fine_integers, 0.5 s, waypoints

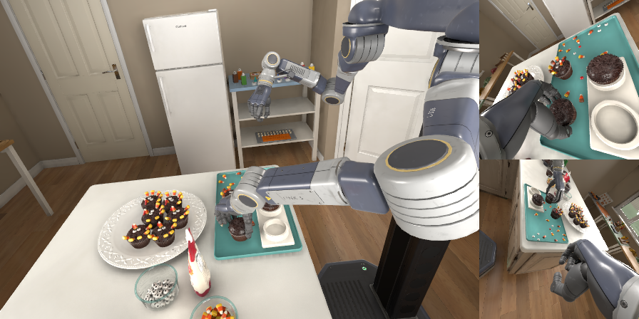R 389 -348 148, 0 0 -100, 58 81 0, 9, tips 17 30 106, 18 64 107, 6 44 74, -10 40 66, -21 39 60. L 519 120 42, 0 0 -100, -50 87 0, 63, tips 15 -7 125, 21 -85 125, 4 -85 125, -12 -86 122, -27 -81 110. Base. Camera 495 651 575, 1 -86 -52, -99 5 -10
38868,-34756,14833,-9580,-29903,13,858,1739,3014,10616,1778,6383,10730,629,4360,7430,-963,4047,6610,-2125,3921,5981,51887,11963,4208,-8154,30324,-23,6308,1498,-691,12466,2056,-8498,12537,386,-8500,12530,-1219,-8587,12168,-2715,-8138,10958,0,0,0

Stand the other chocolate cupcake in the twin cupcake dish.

38861,-34753,14836,-9579,-29901,4,869,1745,3005,10617,1723,6370,10750,625,4359,7468,-968,4069,6607,-2090,3922,6017,51805,11962,3479,-8144,30321,-22,3528,1491,-1399,12428,2066,-7568,12505,385,-7593,12540,-1217,-7116,12175,-2723,-7381,10921,10,-6,0
